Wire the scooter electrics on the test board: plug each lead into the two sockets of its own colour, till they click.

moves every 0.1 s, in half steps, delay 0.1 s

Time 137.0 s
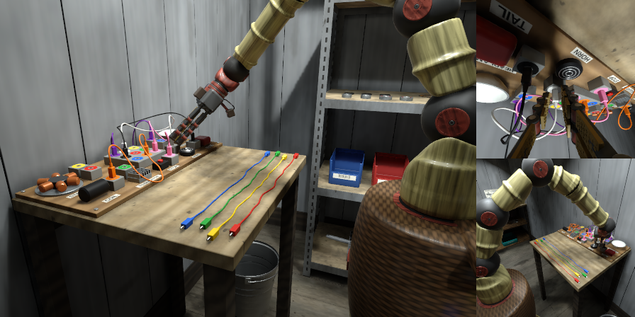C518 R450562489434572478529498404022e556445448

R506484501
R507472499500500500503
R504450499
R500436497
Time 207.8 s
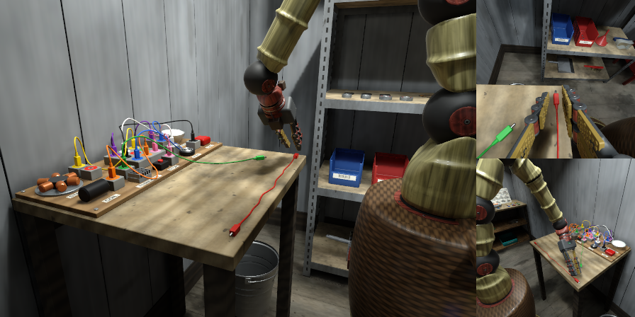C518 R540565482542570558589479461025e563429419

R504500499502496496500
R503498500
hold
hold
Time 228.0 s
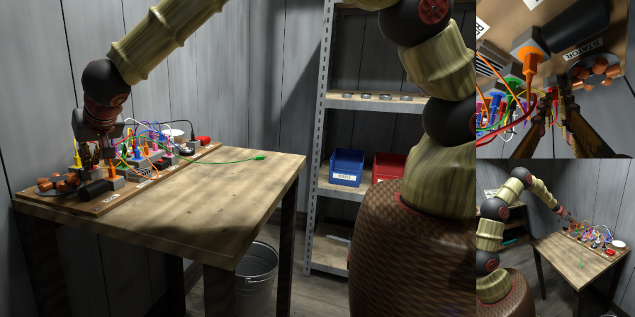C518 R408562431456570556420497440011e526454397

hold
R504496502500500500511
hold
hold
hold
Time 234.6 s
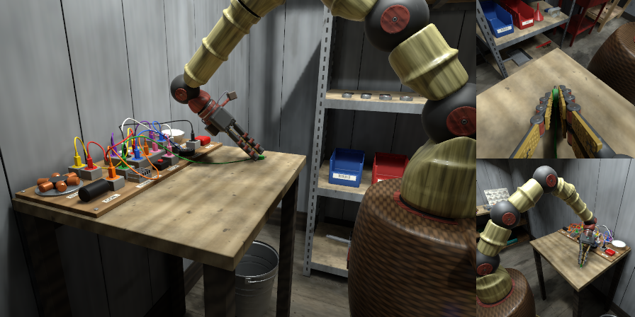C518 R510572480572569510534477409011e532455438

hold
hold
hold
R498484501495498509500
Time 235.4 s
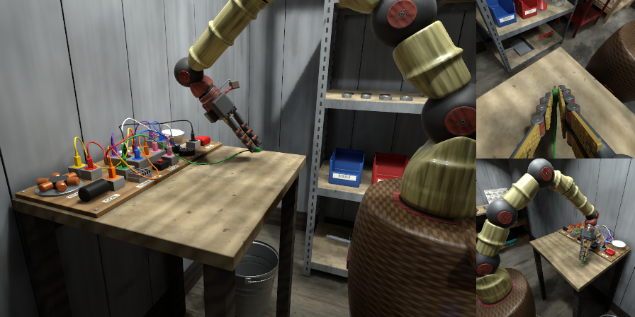C518 R506563481562578506540475412011e537449437

R422428523479492532500
R412440528477492533500
R412444530479492534500
R411448529479492534500
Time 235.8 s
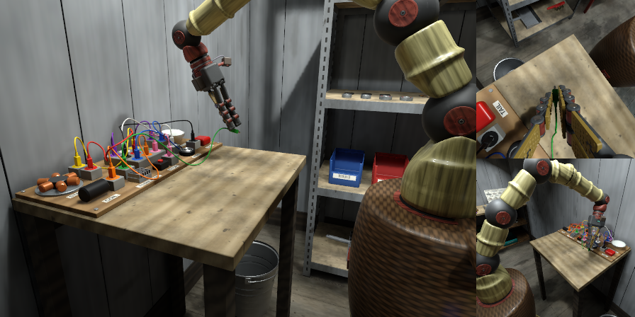C518 R489549486543590496551472418011e543444438

R408454528480492533500
R402464528479492534500
R401474529479492534500
R401478529479494534500
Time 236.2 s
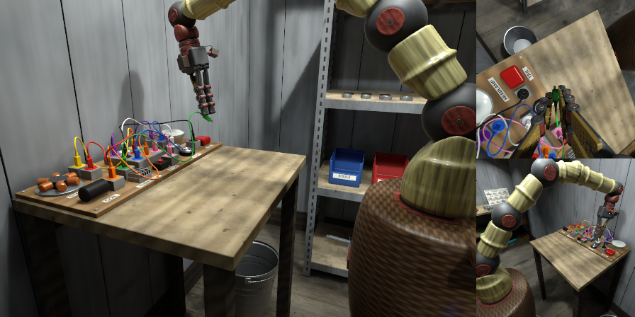C518 R470540492521596484562474426011e541449444

R400480527479494534500
R398478526479492534500
R399480520479492534500
R407484494479492534500
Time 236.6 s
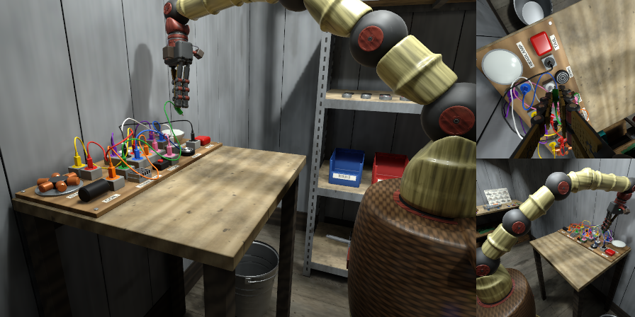C518 R448536499500595470571479433011e534461455

R416490464479494534500
R436500428477494536500
R457516409477494536500
R479552420479494534500
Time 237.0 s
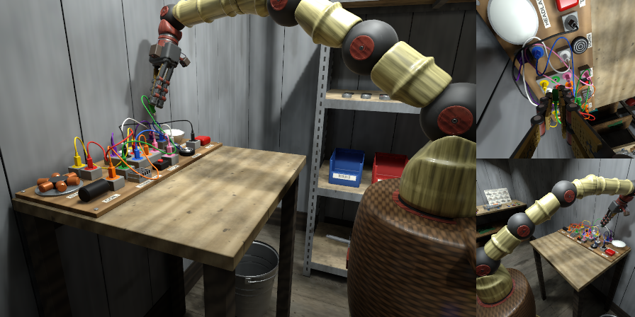C518 R432536490480587455579487440011e530469458

R489584447480494533500
R496596475481494528500
R501582492486496521500
R503554498491498512500
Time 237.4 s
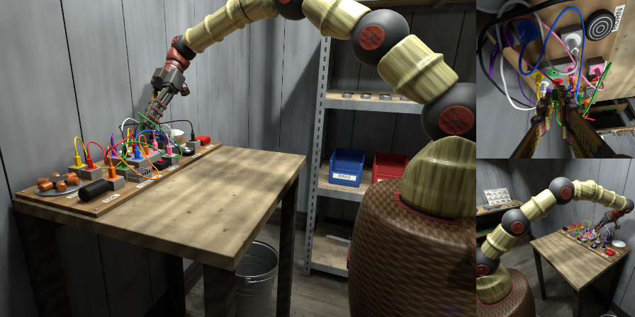C518 R429551481465574443583497445011e533466458

R506532495
R504512495
hold
hold
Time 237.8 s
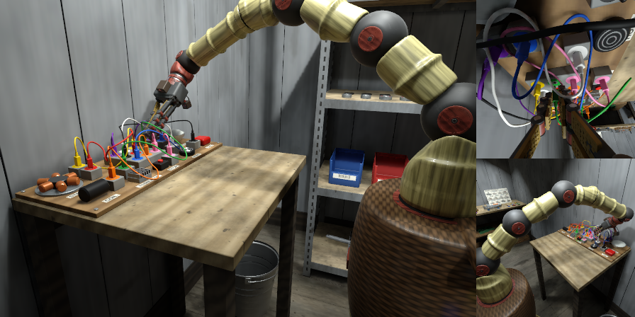C518 R430557481463571441584498445011e532469460

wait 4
R502498496
hold
hold
hold
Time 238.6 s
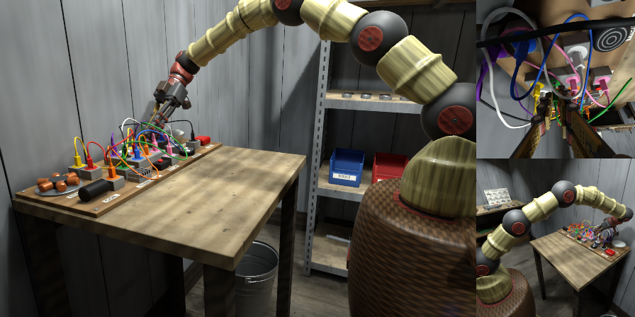C518 R430558480463572441584498445011e532469460

R503502498
R503508498
R502512499
R502512499
R502512499
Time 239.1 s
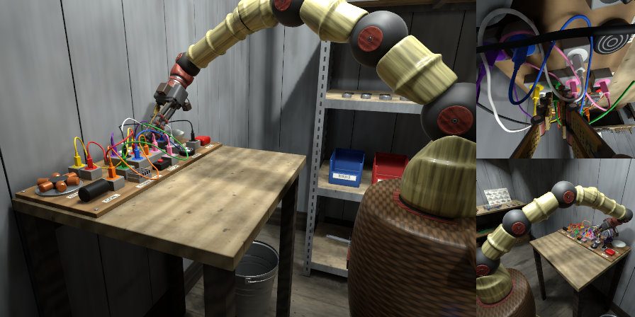C518 R430560480463572441584498445011e532470460

R503518498
R503524498
R503530498
R502534496
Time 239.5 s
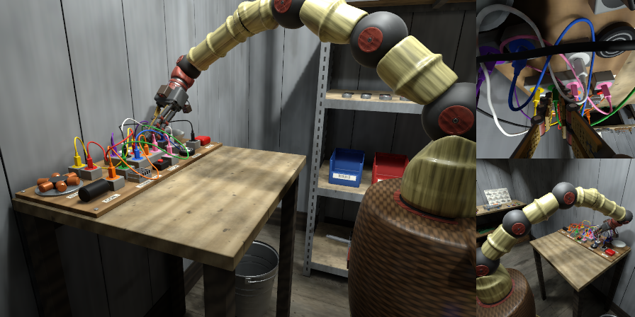C518 R430561481462571440584499445011e531472461

R502536496
R502536496
hold
hold
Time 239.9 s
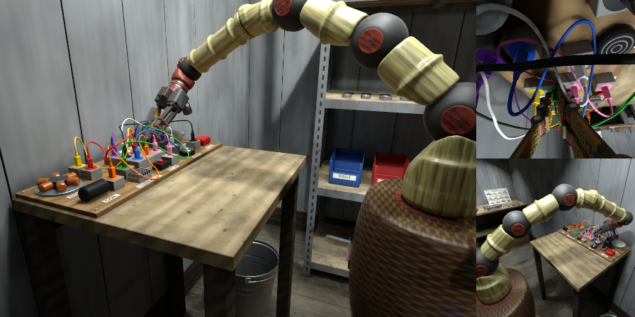C518 R430562481462570440584499445011e531473461

R502516496
R502498496
R502494496
hold
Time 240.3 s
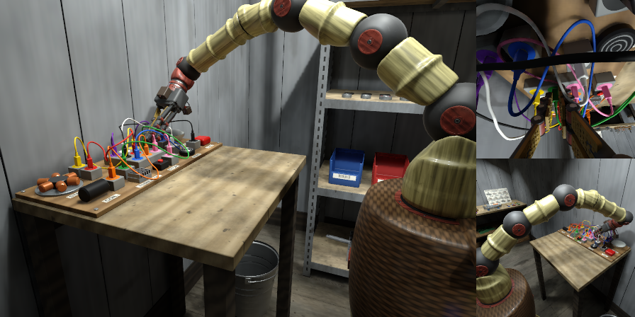C518 R430562481463571440584497445011e531473461

hold
R503496498501500502510
R502496496501500502508
hold
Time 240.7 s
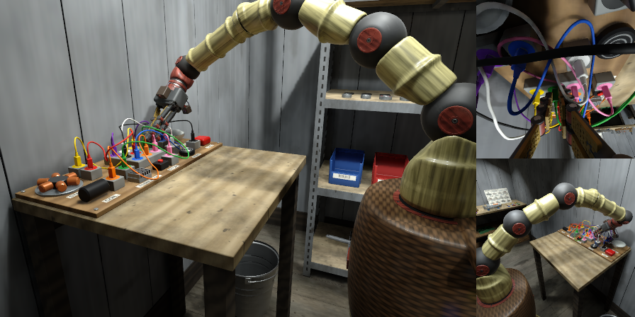C518 R430562481463572441584497445011e531471460

hold
hold
hold
hold
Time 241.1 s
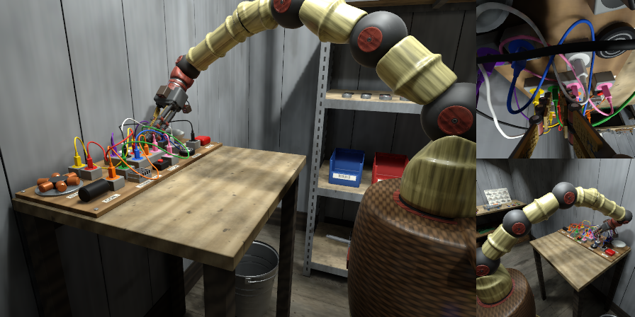C518 R430561480463572441584498445018e532471460

hold
R502498496
R499494493
R499492493500500500481
R501494494
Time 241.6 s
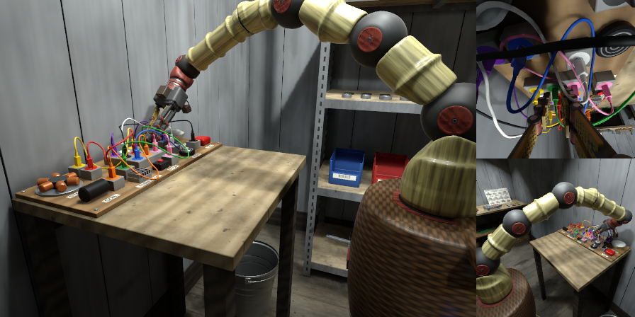C518 R429561480463572441584498445019e532470460

R502496496
hold
hold
hold
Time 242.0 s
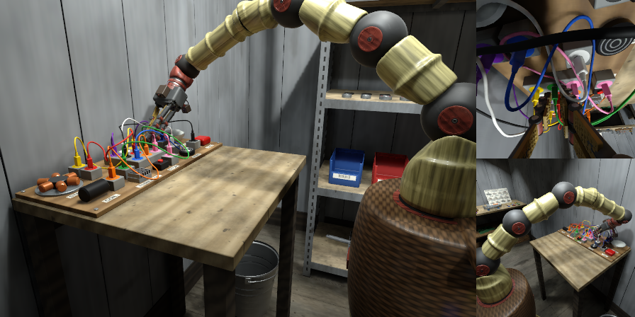C518 R429561480463572441584498445013e532470460

hold
hold
hold
hold
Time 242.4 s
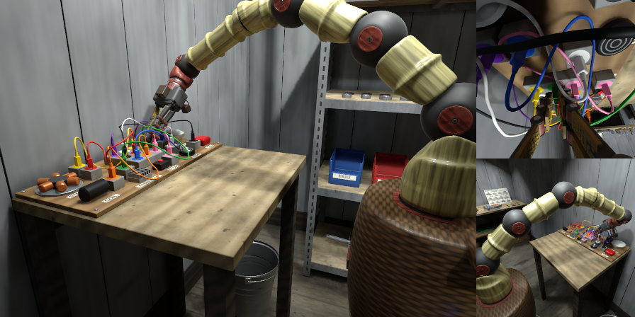C518 R429561480463572441584498445011e532470460

R502502499
R502510499
R502520499
R502530499
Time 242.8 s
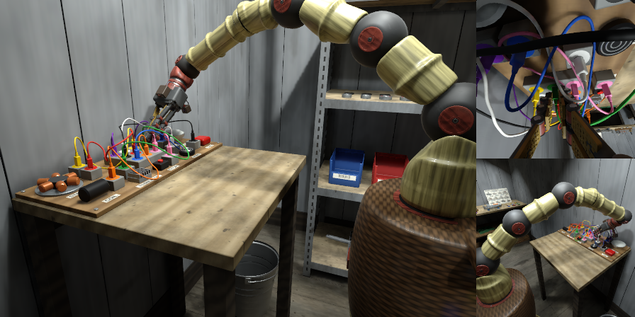C518 R429561480463571441584498445011e532471460

R502536499
hold
hold
R505516496
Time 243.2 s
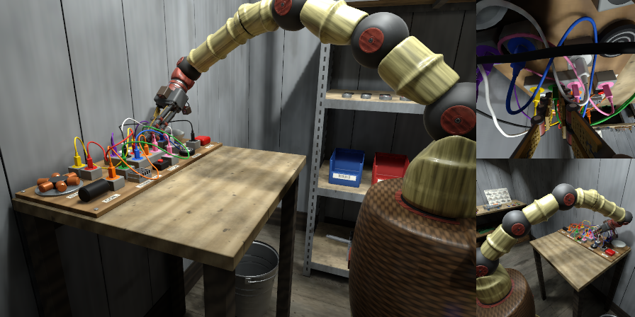C518 R429561480461570440584499445011e531472461

R505500496
R504496495
hold
R505496496
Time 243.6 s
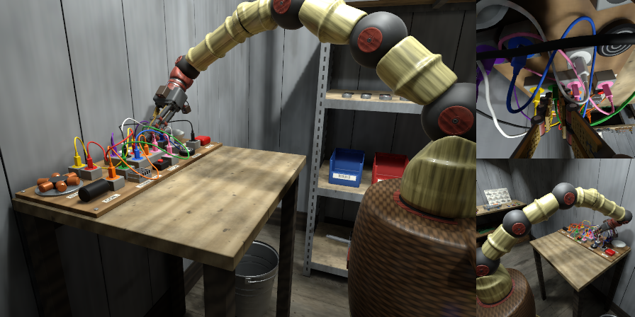C518 R429561480463571441584498445011e532471460

hold
R505496496500498500511
hold
hold
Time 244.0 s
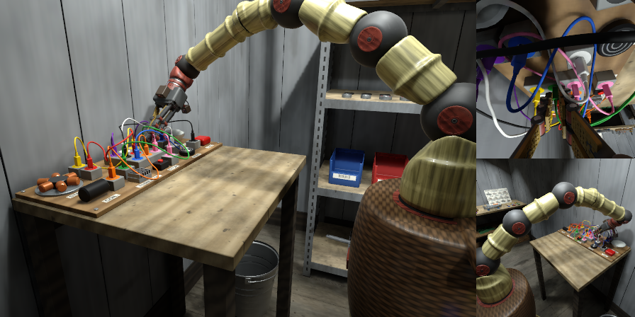C518 R429561480463571441584498445011e532470460

hold
hold
hold
hold
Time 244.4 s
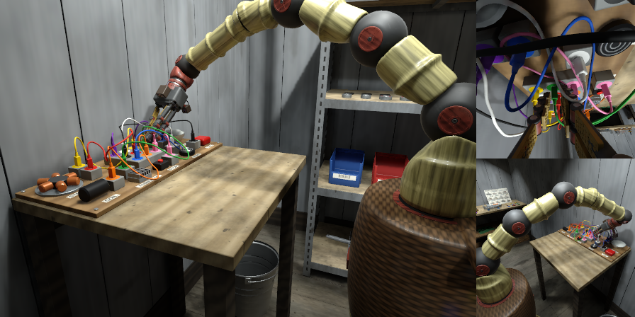C518 R430561480463571441584498446022e532470460

hold
R502494499
R503486500
R504472502
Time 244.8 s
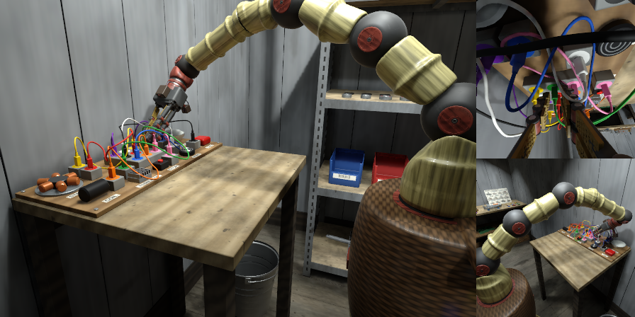C518 R429560480463571440584498446022e532470460

R503446500
R501424494
R497414487
R498416478500502500540
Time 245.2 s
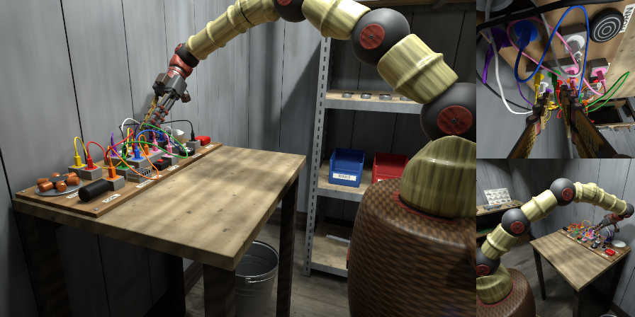C518 R429550480463572441584498446022e533467459

R513420477500508500540
R532424480500518500540
R555434483500526500540
R570448479500534500540
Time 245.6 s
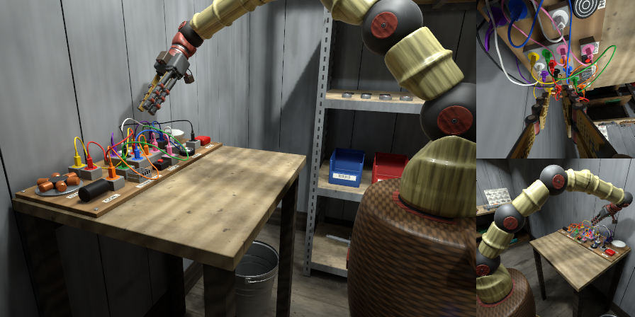C518 R433534476458572444579499438027e540455453

R577462475500536500540
R582472472500538500540
R582480469500536500540
R581486465500536500536
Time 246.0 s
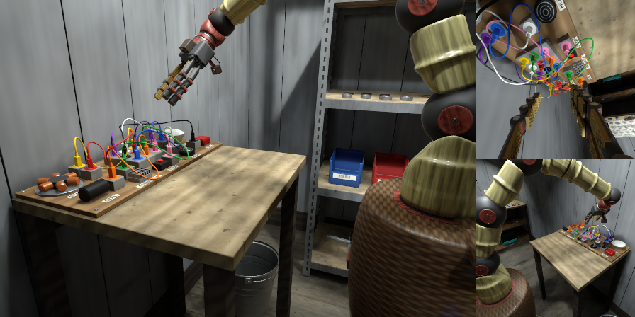C518 R449527471444571458560499420061e559437440

R580490463500536500500
R579490461500536500500
R575490462502536499500
R570492466500536497500
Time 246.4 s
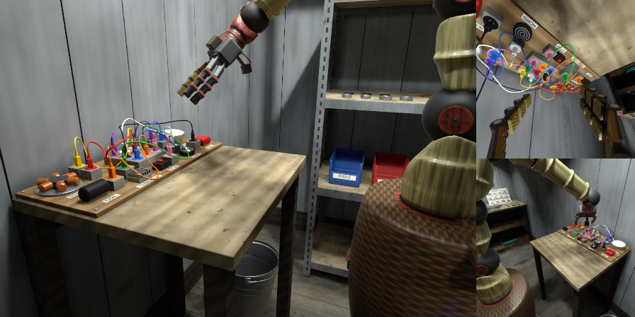C518 R465526463434570474536500407092e578425424

R558494470499536498500
R544496476500536500500
R531496484500530500500
R520496490500522500500
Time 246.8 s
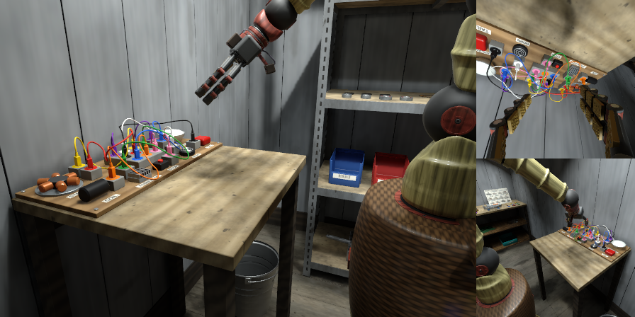C518 R476525457429570492511500401092e594421410

R510496497499512498500
hold
hold
hold
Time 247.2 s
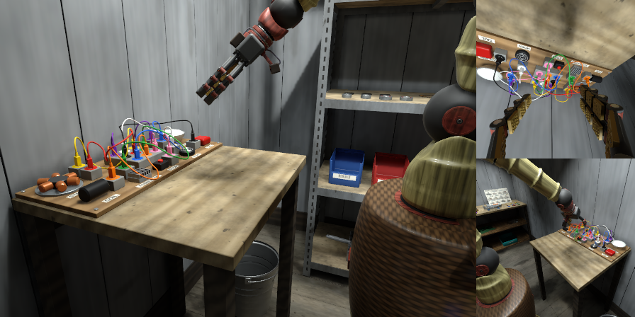C518 R477525456430571498503500400092e598420406

hold
hold
hold
hold
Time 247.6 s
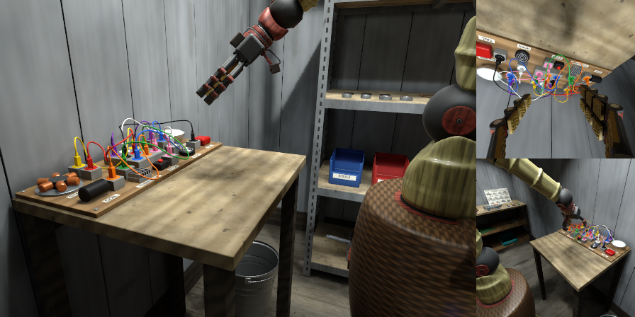C518 R477525456430571497503500400092e598420406

hold
hold
R503496500
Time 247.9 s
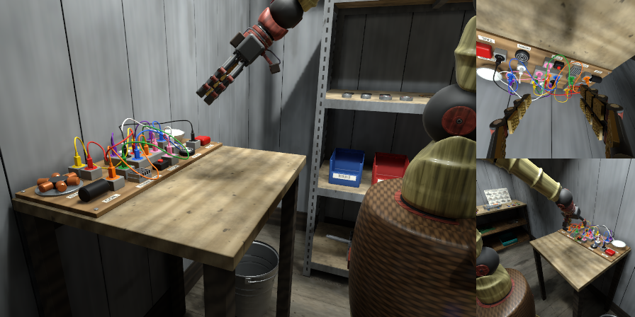C518 R477525456430571497503500400092e598420406

done
